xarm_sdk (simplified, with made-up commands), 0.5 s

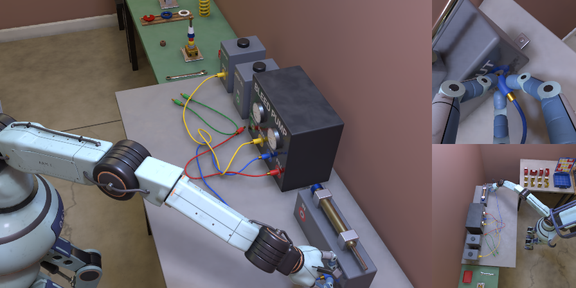R 742 -359 912, 68 8 -73, -67 -33 -66, 15, tips 0 -17 147, 12 5 146, -17 3 148. Base. Camera 363 -894 1931, 13 70 -70, 99 -17 1
arm.set_servo_cartesian([742.1, -359.1, 912.1, -137.5, -10.2, -72.8])
arm.set_gripper_position(90)
arm.move_thumb(0.0, -17.2, 146.9)
arm.move_index(11.6, 4.9, 145.6)
arm.move_middle(-16.6, 3.2, 147.6)
base.move(0.0, 0.0, 0.0)

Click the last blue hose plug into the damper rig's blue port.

arm.set_servo_cartesian([733.6, -359.0, 911.3, -134.7, -10.5, -76.9])
arm.set_gripper_position(142)
arm.move_thumb(0.0, -21.8, 146.9)
arm.move_index(14.6, 6.9, 145.5)
arm.move_middle(-19.8, 6.3, 147.3)
